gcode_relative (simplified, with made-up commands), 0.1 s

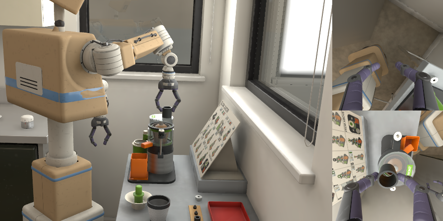R 494 -134 1079, 0 0 -100, -70 71 0, 39, tips 0 -28 146, 0 28 146. L 385 240 832, 0 0 -100, 95 -30 0, 35, tips 0 26 146, 0 -26 146. Base. Camera -775 -1276 1525, 72 65 -26, 68 -73 4

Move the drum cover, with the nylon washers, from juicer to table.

T1 G91 G1 X0.0 Y0.0 Z0.0 A0.0 B0.0 C0.0 S24.2
T2 G91 G1 X0.0 Y0.0 Z0.0 A0.0 B0.0 C0.0 S35.3
